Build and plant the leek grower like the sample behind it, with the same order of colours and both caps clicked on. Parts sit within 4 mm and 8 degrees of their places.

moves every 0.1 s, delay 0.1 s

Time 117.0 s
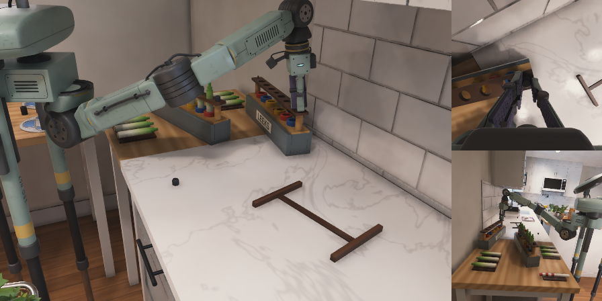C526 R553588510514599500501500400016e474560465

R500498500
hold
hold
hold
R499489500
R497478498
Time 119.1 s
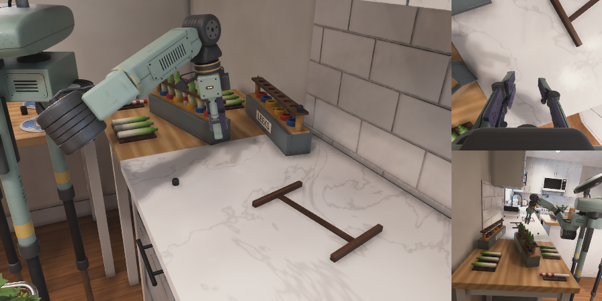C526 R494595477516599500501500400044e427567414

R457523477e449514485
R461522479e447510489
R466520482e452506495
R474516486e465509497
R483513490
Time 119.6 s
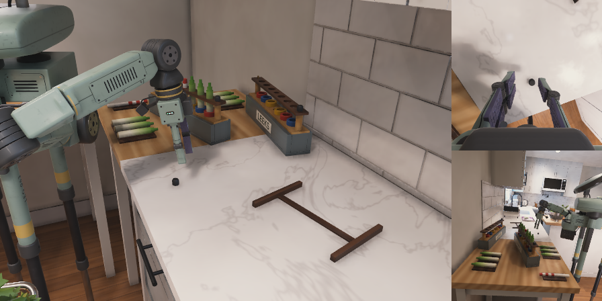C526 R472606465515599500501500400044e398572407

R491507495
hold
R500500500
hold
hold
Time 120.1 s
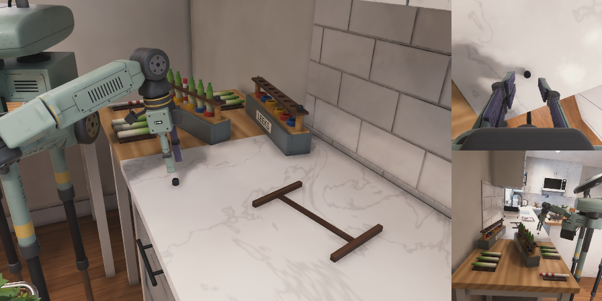C526 R467610462515599500501500400044e392575406

hold
R500510499
R501519499499500501486
R502522499
R502520500500500500480
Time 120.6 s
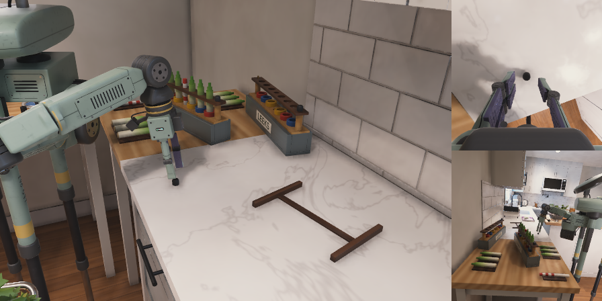C526 R468615462514599500501499400042e392577406

R502516500
R501511500
R501505500
hold
R500500500
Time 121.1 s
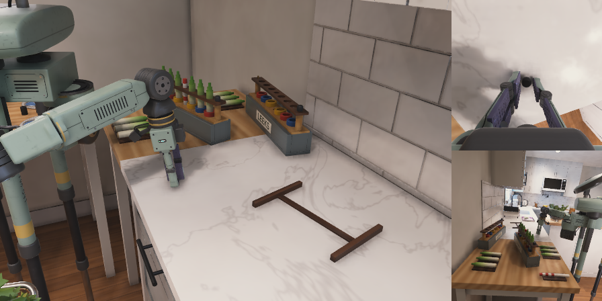C526 R469621462514599500501500400024e393581405

R499500500500500500485
hold
R500501500
hold
hold
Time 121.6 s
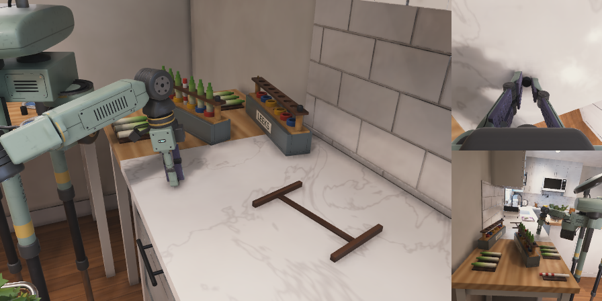C526 R468621462514599500501500400017e393581405

hold
hold
hold
R501493501
R503484503
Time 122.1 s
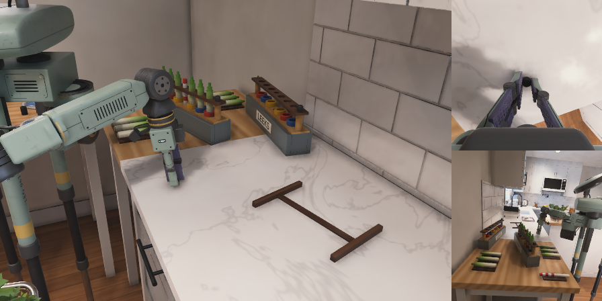C526 R468621462514599500501500400016e393581405

R508475510500497499500
R514471519500495497500e521479505
R519467527500493496500
R522467531501492495500
R524468534501491494500
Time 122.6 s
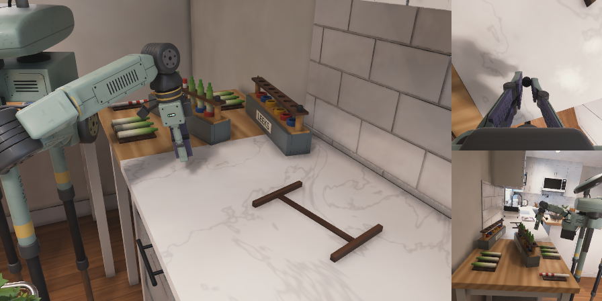C526 R475606471518598501509499400016e402572407

R524469536501491495500
R524471538501491495500
R524473539501492495500e534478519
R524475540501492496500e540486520
R524477541502492496500e546495522
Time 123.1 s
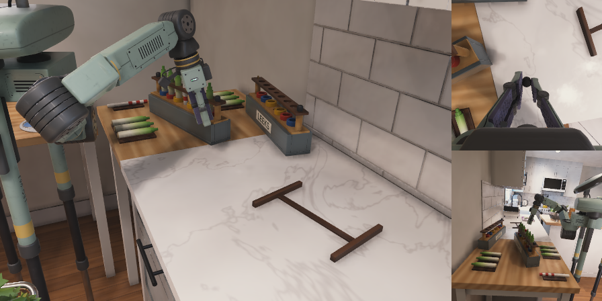C526 R488590491526596506525499403016e422560416

R525479543502493497500e543492525
R524480543501493497500e544493530
R523481545501493498500e545497533
R523484546501494499500e540493536
R523485546500495499500e539495540
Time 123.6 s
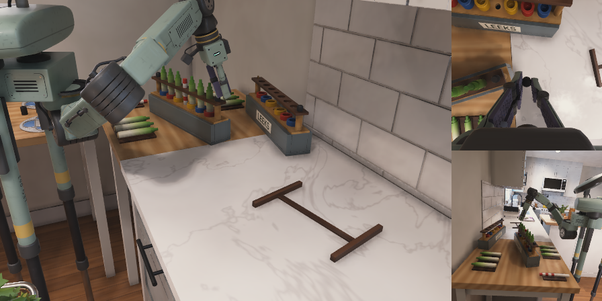C526 R501579515528595512538500407016e446556430

R522487547500495499500e539499543
R521490547500496500500e532497544
R521492549500496501500
R520493550499496501500
R520495548499497502500e526502552
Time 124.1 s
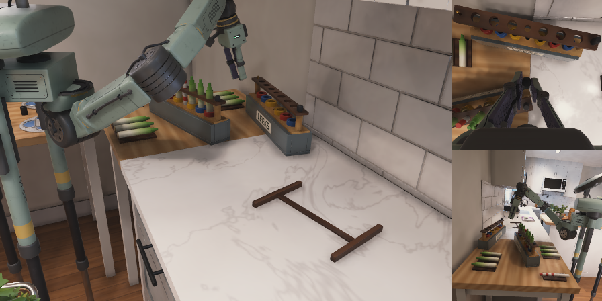C526 R512573541525596513545500411016e465553454

R519498549499497503500e525506556
R518502549498498503500e517503556
R517503550498498503500
R516504550498498503500
R516507551498498503500
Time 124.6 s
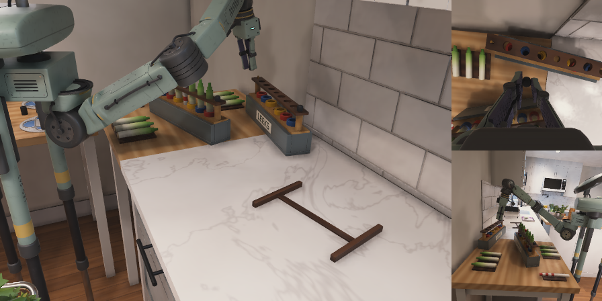C526 R522572568518598510549500413016e475553485

R515510549498499503500
R512512545498499503500
R510513538499499502500
R507513528
R505511518500500499500
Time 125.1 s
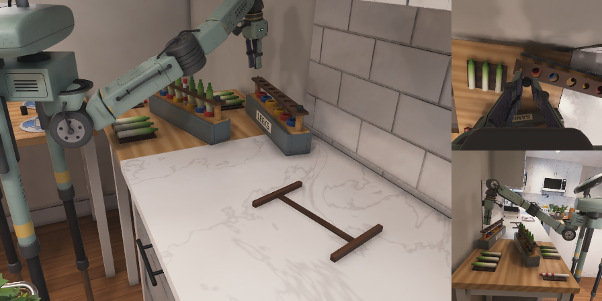C526 R528578591511599507551500414016e472556520

R503507510
hold
hold
hold
hold
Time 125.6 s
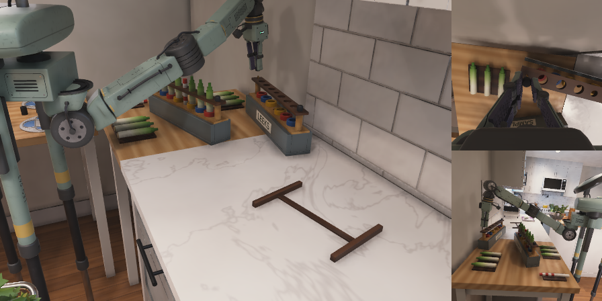C526 R529580595512599507551500414016e471558526

R502505500
R503510500
R502511500
R500509500
R500506500
